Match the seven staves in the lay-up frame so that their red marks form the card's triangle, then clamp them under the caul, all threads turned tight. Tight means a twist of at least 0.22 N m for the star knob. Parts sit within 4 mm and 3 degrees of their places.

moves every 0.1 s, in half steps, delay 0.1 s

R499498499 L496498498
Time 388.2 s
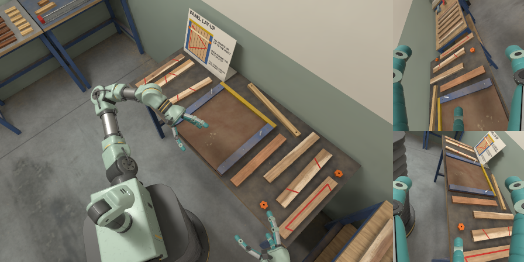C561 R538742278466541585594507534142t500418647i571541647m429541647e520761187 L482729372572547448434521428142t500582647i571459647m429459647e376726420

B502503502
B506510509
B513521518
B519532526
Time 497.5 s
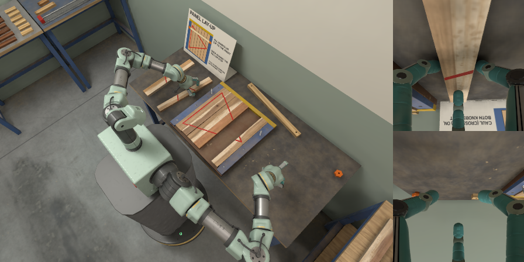C561 R578794351551574545471466589067t500458647i536521647m464521647e530742256 L469823503534591522414521547052t500533647i530483647m471483647e386737489

Lt500498499i497502499m503502499
Lt500493496i489508495m508505496
Lt500485493i480514490m516509491
Lt500481492i477516488m520511489
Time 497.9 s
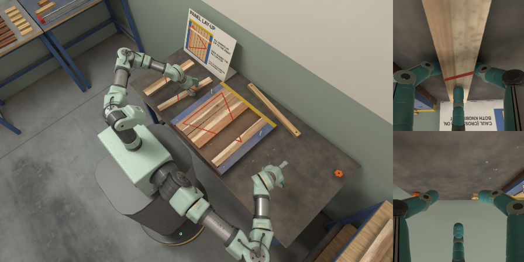C561 R578794351551574545471466589067t500458647i536521647m464521647e530742256 L469823503534591522414521547043t500531646i527483646m478487645e386737489

Lm514508494
Lt500478492i477519488m505503500
Li478522487m497499504
Li479523487m496498505
L498490499t500480492i480525487
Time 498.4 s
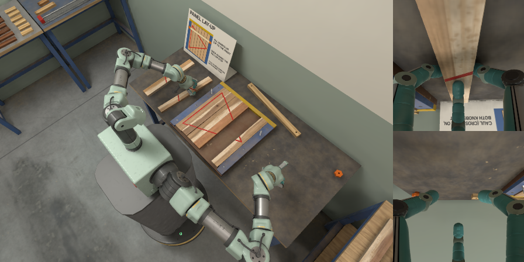C561 R578794351551574545470466589067t500458647i536521647m464521647e530742256 L469823503535591522414521547030t500529646i524481646m492495638e386737489

L498480499i482525487
L498458499i482526487m495497504
L498438499i483527486m495497504
L498414499
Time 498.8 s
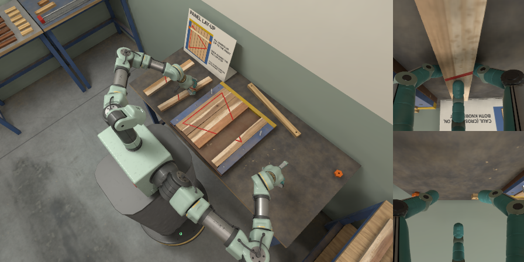C561 R578794351551574545471466589067t500458647i536521647m464521647e530742256 L470821503535591522414521547031t500529646i524482646m491495640e385736489

L498400499
L498392499t501479491i482527486m496497503
L497396497
L498422499e495456496
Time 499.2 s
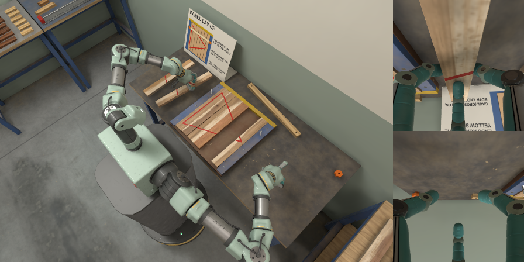C561 R578794351551573545470466589067t500458647i536521647m464521647e530742256 L470808503535591522414521547032t500530647i525483646m489493641e382730489

L497454497e504474498
hold
Lt501478491m497498503
L497496500499500502500
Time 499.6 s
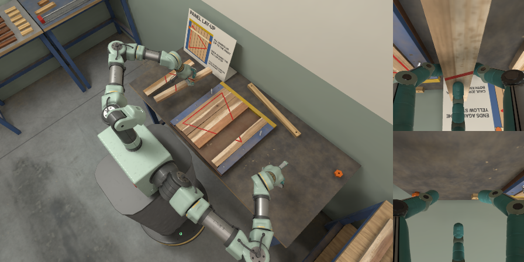C561 R578794351551573545470466589067t500458647i536521647m464521647e530742256 L470798502535591522414521547034t500530647i525483646m488492642e381724488

hold
hold
hold
hold
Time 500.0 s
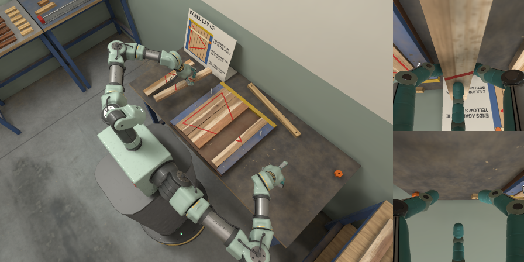C561 R578794351551574545470466589067t500458647i536521647m464521647e530742256 L469798503534591522414521547035t500530647i525483646m486491643e381724488

hold
L500496497
L501496496
hold
Lt501478490i481526486m498500501
hold
